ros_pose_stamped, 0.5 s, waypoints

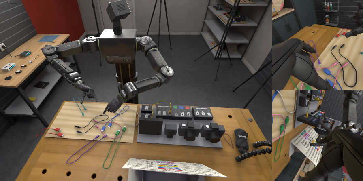R 531 -136 234, 86 21 -47, -22 97 2, 61, tips 13 -11 103, 12 89 104, 5 37 63, -9 33 55, -18 32 50. L 552 -1 203, -29 -40 -87, -81 59 0, 60, tips 13 10 103, 13 -89 104, 5 -36 62, -9 -33 56, -18 -33 50. Base. Camera 1158 247 925, -73 -9 -68, -9 100 -4
right_pose: {position: {x: 0.5315, y: -0.1361, z: 0.2343}, orientation: {x: -0.091, y: 0.852, z: 0.067, w: 0.512}}
right_gripper: {position: 0.0606}
right_thumb: {thumb_x: 0.0130, thumb_y: -0.0107, thumb_z: 0.1032}
right_index: {index_x: 0.0123, index_y: 0.0885, index_z: 0.1039}
right_middle: {middle_x: 0.0055, middle_y: 0.0365, middle_z: 0.0628}
right_ring: {ring_x: -0.0085, ring_y: 0.0334, ring_z: 0.0553}
right_little: {little_x: -0.0178, little_y: 0.0324, little_z: 0.0497}
left_pose: {position: {x: 0.5520, y: -0.0007, z: 0.2028}, orientation: {x: 0.435, y: -0.862, z: 0.118, w: 0.230}}
left_gripper: {position: 0.0602}
left_thumb: {thumb_x: 0.0130, thumb_y: 0.0105, thumb_z: 0.1033}
left_index: {index_x: 0.0127, index_y: -0.0885, index_z: 0.1040}
left_middle: {middle_x: 0.0054, middle_y: -0.0362, middle_z: 0.0620}
left_ring: {ring_x: -0.0086, ring_y: -0.0334, ring_z: 0.0556}
left_little: {little_x: -0.0181, little_y: -0.0331, little_z: 0.0498}
base: {forward: 0.0000, left: 0.0000, turn_left: 0.000}

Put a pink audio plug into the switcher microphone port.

right_pose: {position: {x: 0.5307, y: -0.1314, z: 0.2348}, orientation: {x: -0.091, y: 0.852, z: 0.066, w: 0.512}}
right_gripper: {position: 0.0609}
right_thumb: {thumb_x: 0.0130, thumb_y: -0.0110, thumb_z: 0.1034}
right_index: {index_x: 0.0123, index_y: 0.0887, index_z: 0.1038}
right_middle: {middle_x: 0.0054, middle_y: 0.0365, middle_z: 0.0628}
right_ring: {ring_x: -0.0086, ring_y: 0.0334, ring_z: 0.0554}
right_little: {little_x: -0.0172, little_y: 0.0324, little_z: 0.0495}
left_pose: {position: {x: 0.5515, y: 0.0031, z: 0.2030}, orientation: {x: 0.435, y: -0.862, z: 0.120, w: 0.231}}
left_gripper: {position: 0.0604}
left_thumb: {thumb_x: 0.0131, thumb_y: 0.0106, thumb_z: 0.1033}
left_index: {index_x: 0.0130, index_y: -0.0879, index_z: 0.1044}
left_middle: {middle_x: 0.0054, middle_y: -0.0357, middle_z: 0.0615}
left_little: {little_x: -0.0177, little_y: -0.0331, little_z: 0.0496}
base: {forward: -0.0004, left: 0.0002, turn_left: -0.001}
